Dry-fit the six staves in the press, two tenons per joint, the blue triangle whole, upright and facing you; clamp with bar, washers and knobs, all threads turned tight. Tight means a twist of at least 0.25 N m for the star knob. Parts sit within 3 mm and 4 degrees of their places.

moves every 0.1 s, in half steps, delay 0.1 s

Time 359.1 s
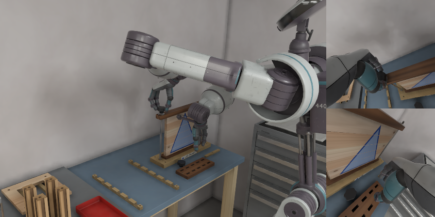C520 R550701653500600500541500591053t521521653i529594655m506595654e623615700 L503649656500600497583498444033t522469653i530415654m506415654e481556542

R418564493500538500500e433554442
R425558496500534500500e442548444
R442542497499526502500
R464526498500516503500
R484512498500508503500 Lt501475493i499516496
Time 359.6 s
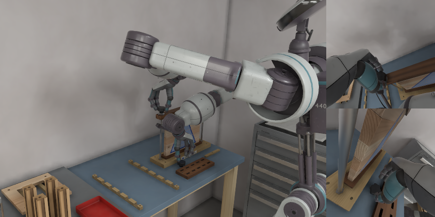C520 R531715651501600500566500575053t521521653i529594655m506595654e605626686 L503649656500600497583498444033t522469653i530415654m506415654e481556542

R496504499
hold
hold
R500512500 L498498499
R500524500
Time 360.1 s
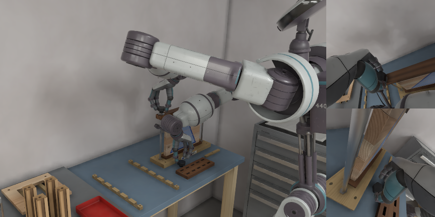C520 R530716651500600500568500573053t521521653i529594655m506595654e604627684 L503649656500600497583498444033t522469653i530415654m506415654e481556542

R500530500
R500526500
R500516500502500501500
hold
hold
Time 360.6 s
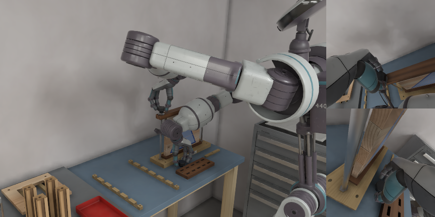C520 R530722651500600500568500574053t521521653i529594655m506595654e604631682 L503649656500600497583498444033t522469653i530415654m506415654e481556542

hold
Rt500502500i500498500m500498500
Rt500506500i500495500m500495500
Rt500509500i500491500m500492500
Rt500510500i500495500m500490500
Rt500504500i500495500m500495500
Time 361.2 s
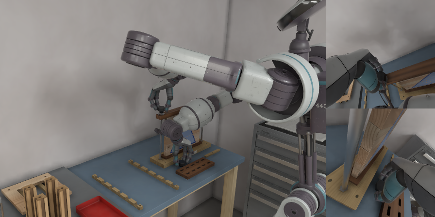C520 R530722651500600500568500574044t521526653i529590655m506590654e604631682 L503649656500600497583498444033t522469653i530415654m506415654e481556542

Rt500499500i500499500m500501500
Rt500508498i500493499m500498499
Rt501518495i500488497m500495498
R500498500t502525493i500484495m500492497
R500488500
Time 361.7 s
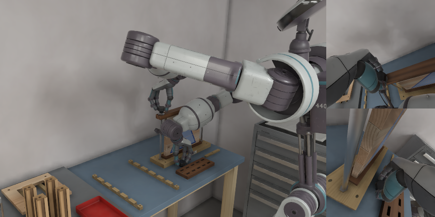C520 R530722651499600500568500574035t521530653i529585655m506586654e604630682 L503649656500600497583498444033t522469653i530415654m506415654e481556542

R500474500500498500500t503524494i500483496m501491498
R500456500500494500500i500483496m501491498e499470514
R502444501500488500500e502460521
R506440505500474500500e508452529
R512446507498460499500e516448535
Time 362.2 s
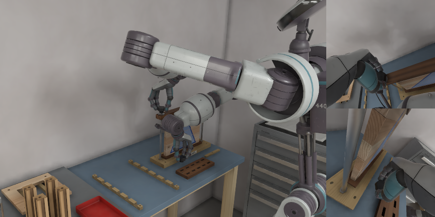C520 R530713652499600501564500577034t522531653i530585655m506585654e604625685 L503649656500600497583498444033t522469653i530415654m506415654e481556542

R514450511500448500500e524442538
R516456512500442500500e530438540
R518458513500438500500e536434542
R519458512500438500500e543434542
R519456512500438500500e549432542
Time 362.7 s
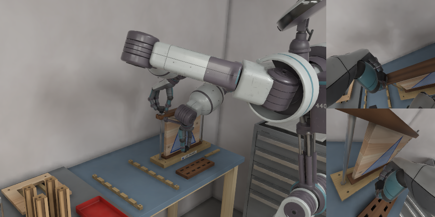C520 R534701654499600500523500597034t522531653i530584655m506585654e611610696 L503649656500600497583498444033t522469653i530415654m506415654e481556542

R518456513500438500500e556432539
R518458513500438500500e563434540
R518456513499438502500e571436538
R518458513497438500500e578438536
R519458514498436499500e583440532
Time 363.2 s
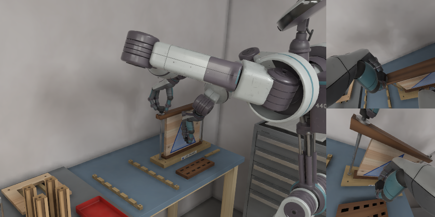C520 R539689658500600501466499594034t522531653i530584655m506585654e625592706 L503649656500600497583498444033t522469653i530415654m506415654e481556542

R518456513500436500500e588442529
R518456513499438502500e592444524
R518456513499438502500e593444520
R518458513497438500500e592446514
R518458513497438500500e586446509
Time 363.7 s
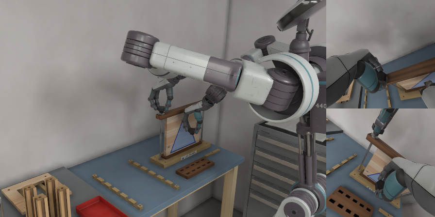C520 R544678661500600501420499560034t522531653i530584655m506585654e647577713 L503649656500600497583498444033t522469653i530415654m506415654e481556542

R515454516497438500500e578440503
R516458515497438500500e565434496
R515458514497438500500e547420490
R513460512497442500500e523406482
R513464510497446500500e496390472
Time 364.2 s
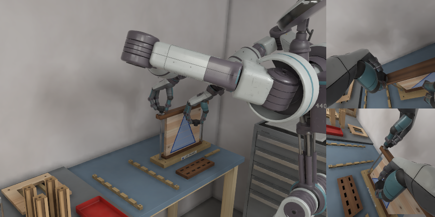C520 R549667664500600501400500507034t522531653i530584655m506585654e665560713 L503649656500600497583498444033t522469653i530415654m506415654e481556542

R507466510497454500500e475382464
R506474509498466499500e466402465
R503482510498476499500e481444478
R503482510500478500500e510502500
R504480511500476500500e543548520
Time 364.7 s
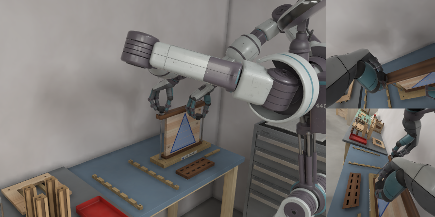C520 R552660666500600500405500469034t522531653i530584655m506585654e662537706 L503649655500600497583498444033t522469653i530415654m506415654e481556542

R511482508500468497500e564598535
R512470511500456500500e569618534
R515466514500448500500e554602525
R518460513500442500500e525570514
R518458513500438500500e502542507
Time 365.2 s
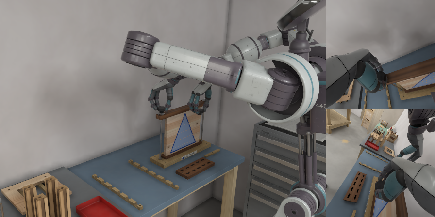C520 R554654669500600500420500440034t522531653i530584655m506585654e675558712 L503649656500600497583498444033t522469653i530415654m506414654e481556542

R515460516500438500500e486526505
R515466526498444499500e480516503
R514474548500458497500e483510502
R512482571501472498500e492506501
R512496591e499508502
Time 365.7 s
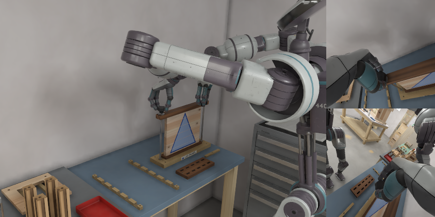C520 R558643676499600500459499409034t522531653i530584655m506585654e674565714 L503649656500600497583498444033t522469653i530415654m506415654e481556542

R510500607501496498500e503510502
R510502613e502510501
R510502613e494506501
R510498607
R509504594
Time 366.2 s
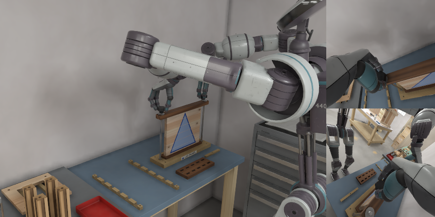C520 R561642702499600499465498406034t522531653i530584655m506585654e675568714 L503649656500600497583498444033t521469653i530415654m506415654e481556542

R506504569
R501500546
R500500520
hold
hold
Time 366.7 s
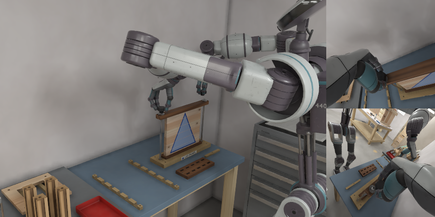C520 R563643718500600499465499406034t522531653i530584655m506585654e673570714 L503649656500600497583498444033t522469653i530415654m506415654e481556542

hold
R507508500
R514514498e516498499
R515516496
R511510496
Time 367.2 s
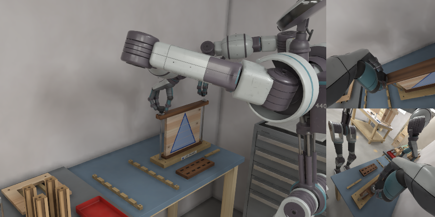C520 R564644718500600500464500407034t522531653i530584655m506585654e674570714 L503649656500600497583498444033t522469653i530415654m506415654e481556542

R504506498
R500504500
hold
hold
Rt504524493
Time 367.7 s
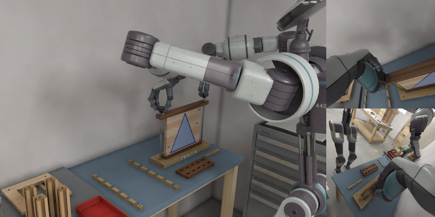C520 R565646718500600500465500406034t522531653i530584655m506585654e675570714 L503649656500600497583498444033t522469653i530415654m506415654e481556542

hold
hold
R501504498
R501506498
R500506500
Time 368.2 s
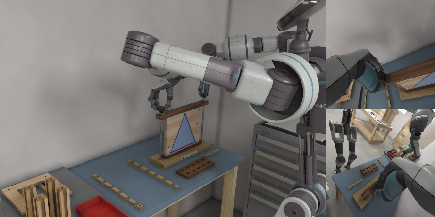C520 R566646717500600500465500406033t523531653i530585655m506585654e675570714 L503649656500600497583498444033t522469653i530415654m506415654e481556542

R498506499
R498506499
R500506500
hold
Rt501524494i499483495m500492497
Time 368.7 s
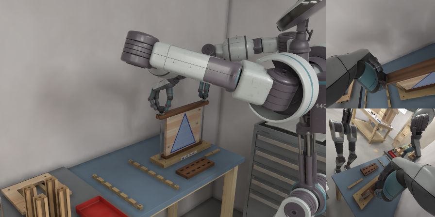C520 R565648717500600500465500406033t523531653i530585655m506585654e675571714 L503649656500600497583498444033t522469653i530415654m506415654e481556542

hold
hold
R500500500500518500500 L500502500502518501500
R498502499500536500500e538494496 L498502499504536501500
R500502497500544500500 L498502496504546501500
R498502499500548500500 L498502499504548498500e491506448
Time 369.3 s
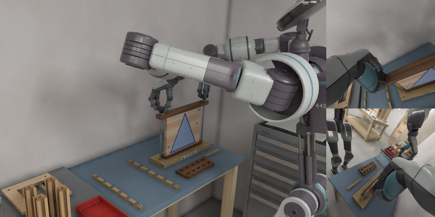C520 R565648717500600500453500412034t523531653i529585655m506585654e679571714 L503649656500600498576499435033t521469653i530415654m506415654e480557538

R498504499500562500500 L498504499501562498500
R498504499499576502500e570482487 L498502499501576498500e497494448
R498502499499572502500 L498502499503574500500e504476465
R498502499499562502500 L497502500501564498500
R498502499500558503500 L497502500500558500500
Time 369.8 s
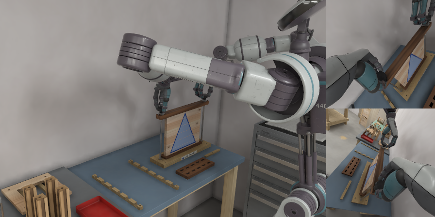C520 R565648717501600500413501450034t522531653i529584654m506585654e692567712 L504649655500600500528500404033t522469653i530415655m506415653e479555527

R500504497500554503500e528468489 L497502500500554500500
R500502497499552502500 L497502500501550498500
R498502499500548500500 L499502502501548498500e487558488
R497504498500538500500e506480495 L497502500501540498500e485572486
R500502497500526500500e508504499 L497500500500528500500
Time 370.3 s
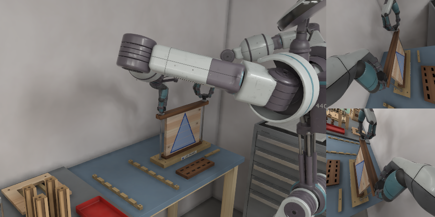C520 R565648717500600500400500497034t521531653i529584654m506585654e698558709 L504649655500600500481500402033t522469653i530415654m506415653e478559524

R501496498500514500500 L499496502500514500500
R501490498e510514500 L499490502
L499488502
hold
Lt500475492m501507498
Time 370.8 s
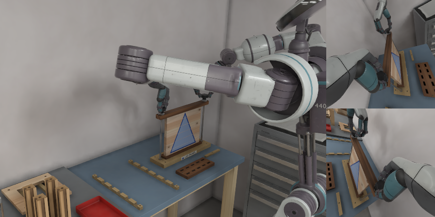C520 R565648717500600500400500509034t520531653i529584654m506586654e700560709 L504649655501600499469500405033t522469653i530415655m506415653e477565523

hold
R500492497t504519496i500487497m500493498 L499492502t500481495i499512497m501505499
R493498492t501506499i500496499m500498499 L497496508t500494499i500504499m500502499
R484502488t499500500i500501500m500501500e486510505 L494500518t500501500i500499500m499500500
R470504477t500501500e476518509 L485502534m499499500
R454508475t501502499i500503500m500503500e459508512 L478504549i500497500m500497500
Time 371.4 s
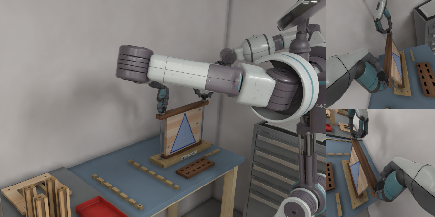C520 R564648716500600500400500509036t520527654i529583654m506584654e699561709 L503649656500600500469500405037t524473654i530416654m506416653e478565524

R442510487t501504499i500503500m500502500 L487506560t498494499i500497500
R442508507t500503499i500504500m500504500 L505504564t500492499i500496500m500496500
R454506528t498499499i500507500m500507500 L530504553t503495499i500493500m500493500
R472504544t498496499i500506500 L549500534m500493501
R496500552m500503500 L558496509t505499500m500496501
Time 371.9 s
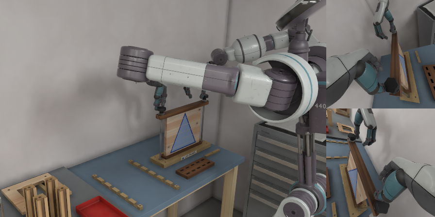C520 R550649714501600500400501509043t523526653i529589654m506590654e687561712 L501650669501600500468500405046t518476653i530410654m506410654e478567536

R516502549t496494500e507506500 L560496487t507501500e503478500
R536504539e528506496 L545500464t507505501e500480477
R549504524t496491501 L526500449t505507501e497486460
R556506502t499490501 L501500446t503508501e493496450
R553506482t501491501 L480500450t500508501e493506450
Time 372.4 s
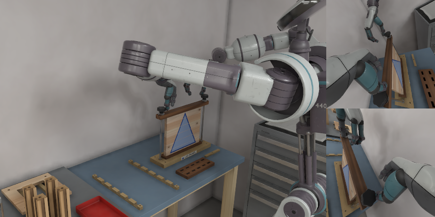C520 R554648725500600500400500509047t518525652i529593654m506593654e689563712 L513650665500600500468500405046t525473653i530407654m506406655e479563535

R539506462t503494501 L459502464t498507500e492512457
R519498452 L448496483t497503500e496512472
R496504449t503501500 L451502506t496499500e498514499
R477502458t501505500 L454502528t495497500e501512518
R458502473t501506500 L472502547t494496500e503508540
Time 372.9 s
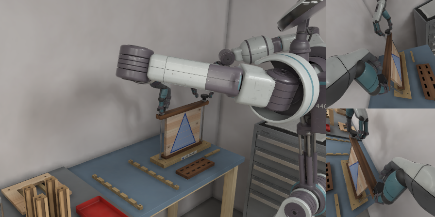C520 R562649716500600500400500509057t520516653i529593654m506593654e698564710 L504650658500600500469501405055t526482653i530407654m506406655e477565526

R449506492t501506500 L491502556t495493499e504506551
R449504514t500507499 L518504553t498492499e506500552
R459500534 L536500545t502491499e508492546
R478500549t496505499 L552498524t504492500e507484530
R501500556 L559500502t507494500e505482514
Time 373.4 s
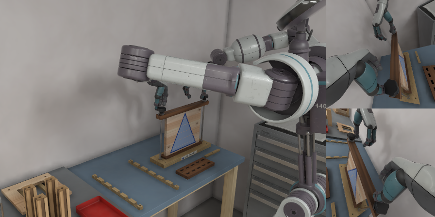C520 R550649715501600500400501509049t525523653i529593654m506593654e686561712 L503650669501600500468500405052t515479652i530407654m506406655e478566537

R524500551t494499500 L554502478t508498501e500482490
R544502538t495496501 L540502460500500500500t508503501e498486473
R552502517t496493501 L515500446t506506501e495492456
R554500495t499491501 L494500445t504507501e494498448
R546502472t501491501 L472502454t501508501e493508450
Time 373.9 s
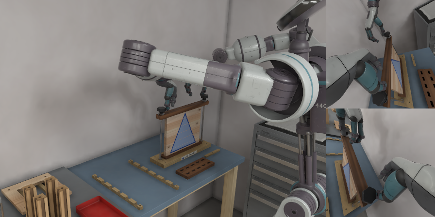C520 R556649725500600500400500509044t518528652i529593654m506593654e691564712 L513650664500600500468500405044t524470653i530407654m506406655e479562534

R532502457t503493501 L456502469t498508501e493514462
R509500452t505495501 L446502492t496507501e496516482
R486500452t506499500 L446502515t494505500e499514504
R464500461t506501500 L460500537t494502500
R452504477t504504500 L477502550t494498499
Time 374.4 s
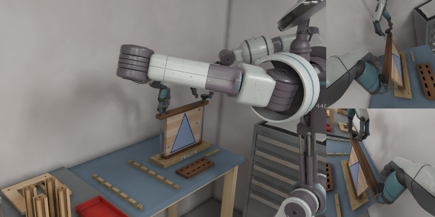C520 R562649715500600500400500509056t519516654i529593654m506593654e697563710 L503650658501600500468500405056t526483654i530407654m506406655e478565527

R447504500t503506500 L501504556t495494499
R450502523t501507500 L524502551t498492499
R466500542t499508499e465496506 L545500536t501491500e507484540
R488500553t496507499 L555500516t505491500e506478525
R513500552t494503499 L559500492t508493501e505478504
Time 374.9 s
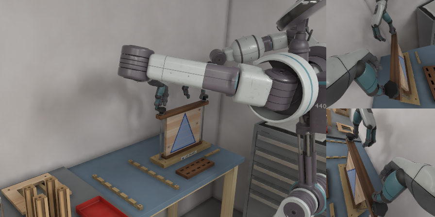C520 R549649716501600500400501509050t527522653i529593654m506593654e685562712 L503650670501600500468500405054t513481652i530407654m506406655e479566538

R532500547t493499500 L551502468t510498501e500482483
R548502529t494495501 L532502451t509504501e498486463
R557504508t496493501 L509504444t506506501
R552500484t499491501 L483500450t503508501
R544502468t501492501 L465504456t500508501
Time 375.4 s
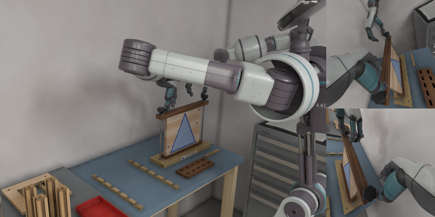C520 R557649725500600500400500509045t518528653i529593654m506593654e692564712 L513650663500600500468500405045t525471653i530407654m506406655e479561533

R534502468t503493501 L464504465t498508500
R526502475t505496501 L469502474t496506500
R513500482t504499500 L478500489t496503500e498500486
R504500485t502502500 L484500501t497499500
R499500492 Lt498497500
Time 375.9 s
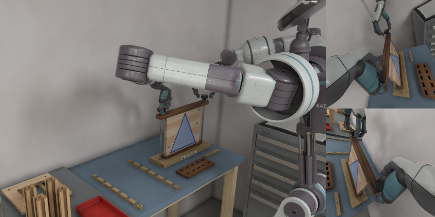C520 R565649718500600500400500509054t521519654i529593654m506593654e701565710 L506650655501600500468501405054t524481653i530407654m506406655e478564524

Rt500503499
L500500500
Rt500501500
hold
hold
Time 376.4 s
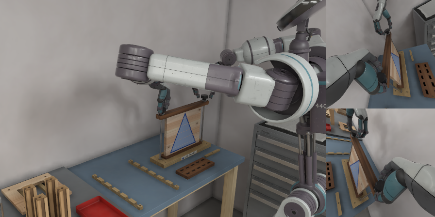C520 R565649717500600500400500509050t521522653i529593654m506593654e701565710 L505650655501600500468500405051t522478653i530407654m506406655e477564524

L494502505
L486502515
L480502530
L478500543
R499502502 L486500552e504502548
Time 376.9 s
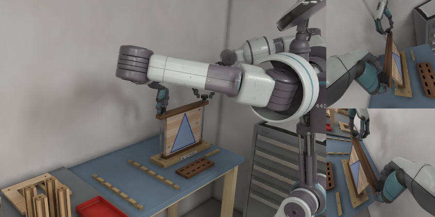C520 R565649717500600500400500509051t521522653i529593654m506593654e701565710 L502651658501600500468500405053t522480654i530407654m506406655e477565527

Re498492499 L504500555t499495499e507496550
L527500548t500493499e508492546
L544500535t503492499e507488538
L553500512t505493500e506484522
L556500492t508496500e504480505
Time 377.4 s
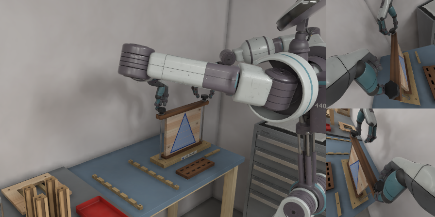C520 R564650718500600500400500509051t521522653i529593654m506593654e700565710 L504651670501600500468500405051t515477652i530407654m506406655e479565538

L546500469t508502501
L530504453t506504501
L507502448t504506501
L486502449t502506501
L467502460t499505501e495504454
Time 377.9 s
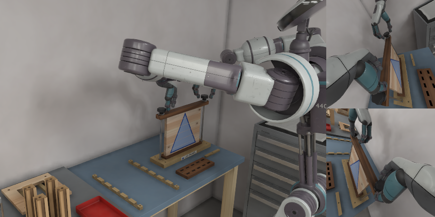C520 R565649717500600500400500509051t521522653i529593654m506593654e701565710 L513651663500600500468500405047t525474653i530406654m506406655e479562534

L459500472t497502500e496506465
L462500481t495501500e497508470
L469502484t494501500e497510478
Lt494500500
L497500498t498500500
